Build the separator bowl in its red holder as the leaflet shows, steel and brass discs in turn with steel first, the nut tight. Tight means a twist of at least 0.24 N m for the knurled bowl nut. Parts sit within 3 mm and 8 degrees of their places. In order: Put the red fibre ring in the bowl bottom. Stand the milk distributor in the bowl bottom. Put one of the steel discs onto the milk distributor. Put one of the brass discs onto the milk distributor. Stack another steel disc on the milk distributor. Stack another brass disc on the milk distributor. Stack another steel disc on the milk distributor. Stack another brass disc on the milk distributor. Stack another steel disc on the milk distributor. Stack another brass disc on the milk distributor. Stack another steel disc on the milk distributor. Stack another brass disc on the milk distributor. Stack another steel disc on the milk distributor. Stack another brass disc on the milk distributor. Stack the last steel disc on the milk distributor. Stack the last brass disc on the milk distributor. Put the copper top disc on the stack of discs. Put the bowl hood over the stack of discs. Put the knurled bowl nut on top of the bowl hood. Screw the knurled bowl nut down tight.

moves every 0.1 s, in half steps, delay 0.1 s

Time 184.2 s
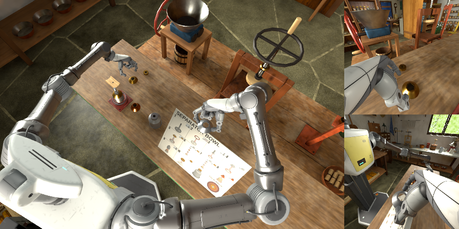C566 R529686322475586456416503554031t514518625i516582624m507548568r489547560e572675252 L434773446526587457416498446038t513487628i516412629m507453580r489456571e362711377

R430508582502500500500t502529491e475512591
R430510582502500502500t502529491e469514592
R432514581t502529491e465516588
R434518581t502529491e461510587
R434520581t502529491
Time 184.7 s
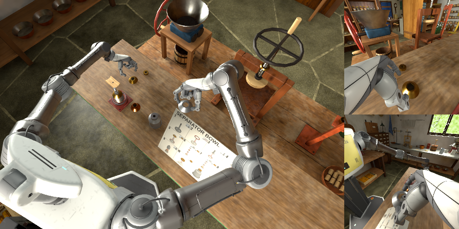C566 R511688345475586456415503553031t514518625i516582624m507548568r489547560e565677277 L433773446526587457416498446038t513487628i516412629m507453580r489456571e362711377

R432522579t502529491
R432524577t502529491
R432528577t502529491
R433530575t502529491i504474491
R433532575502504500500t502529491
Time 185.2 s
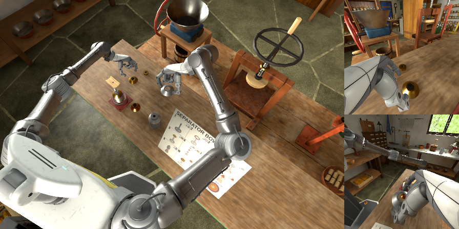C566 R492694367475586456415503553031t514518625i516582624m507548568r489547560e551679299 L433773446526587457416498446038t513487628i516412629m507453580r489456571e362711377

R433534573t502528491
R433536571t502528491i505473490
R431540572504504502500t502528491
R431544570t502528491e423502554
R430546566502504500500t502528491
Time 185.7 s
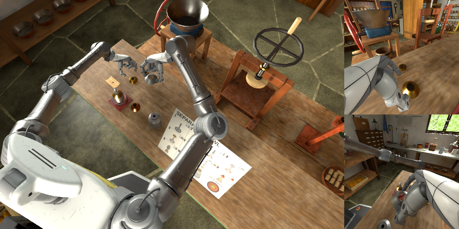C566 R473702387475586456416503554031t514518625i517582625m507548568r489547560e533681317 L433773446526587457416498446038t513487628i516412629m507453580r489456571e362711377

R432548561502506500500t502528491
R430552558t502528491
R429554554502506502500t502528491
R427558548t502528491
R426562542504506500500t502528491
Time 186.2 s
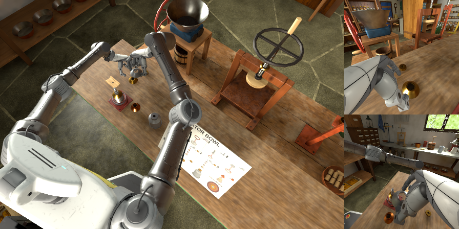C566 R452714405473586456417503556031t514518624i518582625m507548568r489547560e509681329 L433773446526587457416498446038t513487628i516412629m507453580r489456571e362711377

R427566532504506500500t502528491
R427570518502506500500t502528491e391494517
R430572499502506500500t502528491e432504507
R438568484504506500500t502528491e480518500
R457554474t503528491e512524495
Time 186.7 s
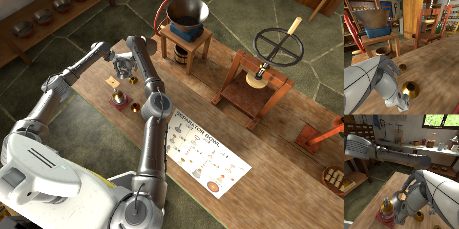C566 R431732412472586457420503559031t514518624i518582625m507548568r489547560e484681335 L433773446526586457416498446038t513487628i516412629m507453580r489456571e361712377

R477538472t503528491e519522494
R492522479t503528491i503473490
Rt503528491
Rt503528491
Rt503528491
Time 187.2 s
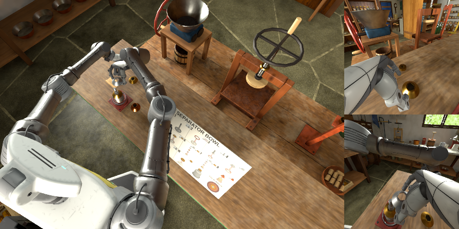C566 R423741408472587459420502561031t514518624i517583625m507548568r489547560e488685334 L433773446526587457416498446038t513487628i516412629m507453580r489456571e362711377

R501498494t503528491
Rt503527491
R503498492t503527491
R505498489t503527491
R505496491t503527491
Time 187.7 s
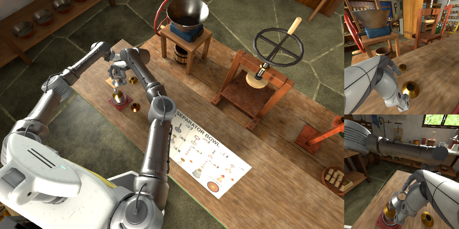C566 R423741408471587459420502561031t514519624i517583625m507548568r489547560e489685333 L433773446526586457416498446038t513487628i516412629m507453580r489456571e362711377

Rt503527491
Rt503527491
Rt503527491
R499498492t503527491
R490500479t503527491
R480508464t503527491
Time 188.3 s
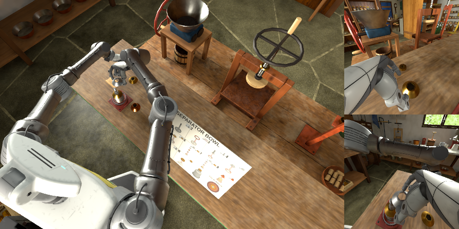C566 R423741407471587459421502561031t514519624i517583625m507548568r489547560e490685333 L433773446526586457416498446038t513487628i516412629m507453580r489456571e362711377

R480532458t503527491
R484556465t503527491
R490564481t503527491e481536494
R495564490t503527491e470532497
R499552494t503527491e472528497
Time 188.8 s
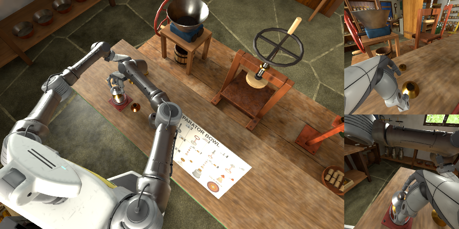C566 R419754401471587459420502561031t514519624i517583625m507548568r489547560e495693331 L433773446526587457416498446038t513487628i516412629m507453580r489456571e362711377

R502538496t502521494i502478493
R502520496t501507499i501492499
R502508496t500500501i500500501
Rt500499501i501501501
Ri500502501
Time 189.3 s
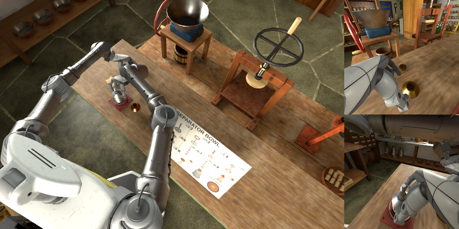C566 R419762400471587459421502561031t514519624i517583626m507548568r489547560e491698330 L433773446526587457416498446038t513487628i516412629m507453580r489456571e362712377

Rt499497502i500503502m500500501r500499501
R502494496t499494504i500506505m500499506r500498505
R504476500t498492505i499506505r500499506
R511454507500502500500t499495503m500500506r500499506
R526434515500506500500t499496502m500500506r500499505
R544422522502510500500t500499500m500500506r500498504 L499498494
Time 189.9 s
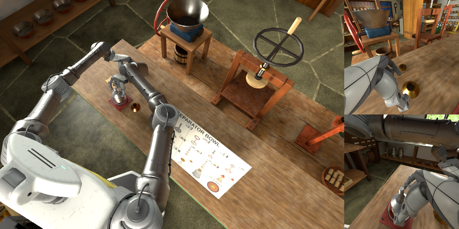C566 R420757402471587459421502561042t512511630i516591632m507547574r489545566e492695330 L433773446526586457416498446038t513487628i516412629m507453580r489456571e362712377

R560422518502518500500r500499503e560454496 L503510488
R573426508502526500500t500501500 L506524479
R582432494502530500500 L511536473500502500500
R586438477504532500500 L511540473
R585446463502532500500 L510534477
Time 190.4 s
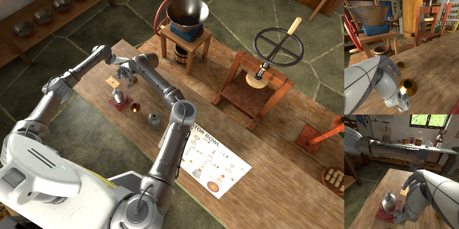C566 R436738406465588467434502575042t512511630i516591632m507547580r489543571e513684327 L434778443526586457416498446038t513487628i516412629m507453580r489456571e362715376

R581450449502530500500e605450443 L508524479t500498498i500502498
R574454440502528500500 L506518483t501494495i500505495
R572458434500526502500 L503518490
R569460432498526502500 Li500506498
R569460430498526502500 Li500506500
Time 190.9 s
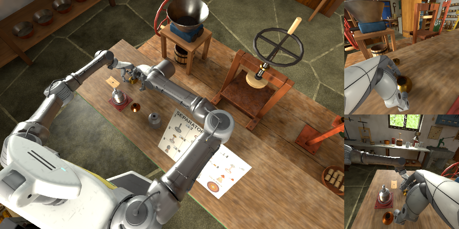C566 R457724393458589481457499590042t512511631i516591632m507547580r489543571e543670310 L436783439525587457415498447031t514482623i517416624m507453580r489456571e362718374

R567454431498524502500 Lt499498504i500505500
R565450433498524502500 Lt501486502i502513497m500500497r500500497
R564448437498524502500 Lt502475498i504522492
R564446441498526502500e543464415 L497508492t502473496i504525490m500500496r500500497
R563446447496526502500 L497490492t502474494m500500497r500500497
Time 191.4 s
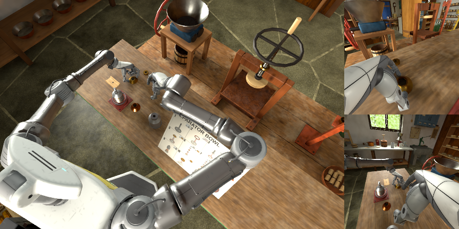C566 R475712376453588492481498598042t512511631i516591632m507547580r489543571e561662286 L436783440525587457415498447029t514482624i517419623m507453578r489456569e363718375

R558446454496526502500 L495466488t502478494i502518496m500500497r500500497
R541456468496522502500 L486438481500496500500t501484494i501509500m500500497r500500497
R526470479498514502500 L473414475500492500500t500490496i501509501m500500497r500499497e419476494
R511484489498506500500 L460406464500492498500t500492498i502510499m500500497
L462426466500494498500t499504504i499494505m500500507r500500507
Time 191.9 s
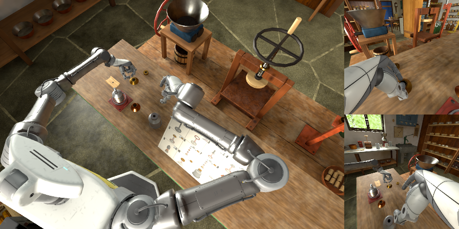C566 R488700366450587501502500600042t512511631i516591632m507547580r489543571e568654268 L434771437526587458417498444000t518460619i520439619m507453573r489456565e349715373

L480464482t499504504i498493505
R500500502500500500500 Lt499501503i498497504r500501506
Lt501497501i500503501
Lt501496500i501505500
Lt501495500i501505500
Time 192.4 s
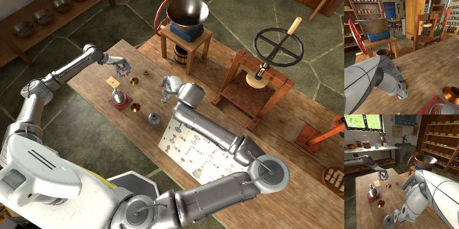C566 R489699366450587501503500600042t512511631i516591632m507547580r489543571e568654268 L429762433528587459419498442000t518459622i519438624m507453580r489457571e339712371

Lt500502500i499500500
L496484504t499506500i499495500
L492468517t499510500i499491499
L496474537500502500500t498511500i499490500
L508496554500504500500t498511500i498489500
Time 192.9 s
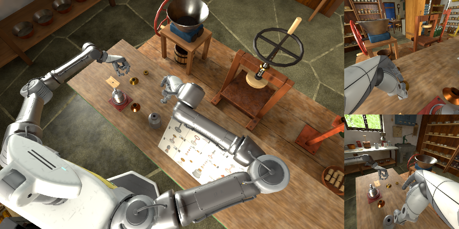C566 R488699365450587501502500600042t512511631i516591632m507547580r489543571e568654268 L428759434528587458419498442001t518462622i519436624m507453580r489457571e339711372

L523532546500506500500t498511500i498489500
L533562527t498511500i498489500
L529566505502504502500t498511502i499489502
L519552492t498510504i499490505
L509528489
